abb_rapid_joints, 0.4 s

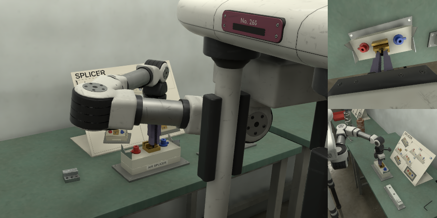R joints -84 97 84 136 81 89 -60, 560 85 98, 0 1 -100, 13 -99 0, 8. Torso joints 654. Base. Camera -458 577 595, 84 -43 -33, -45 -89 2
MoveAbsJ [-83.6,97.2,84.1,136.4,81.2,89.0,-60.3], vmax, fine, tool0;
g_MoveTo 8.5;
Set_torso [654.4];
Set_base [0.0,0.0,0.0];

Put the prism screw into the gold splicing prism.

MoveAbsJ [-83.5,96.7,85.5,136.5,82.5,88.3,-60.5], vmax, fine, tool0;
g_MoveTo 0.0;
Set_base [0.0,-0.1,0.0];
